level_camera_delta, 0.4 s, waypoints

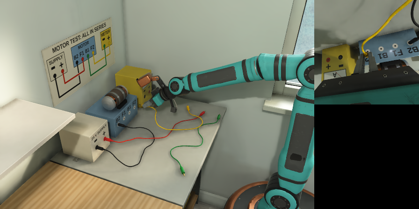R -58 764 1243, -71 63 32, -40 0 -91, 12. Camera 854, 0 52 85, 100 0 0

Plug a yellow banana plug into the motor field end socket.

R484524507500500500488
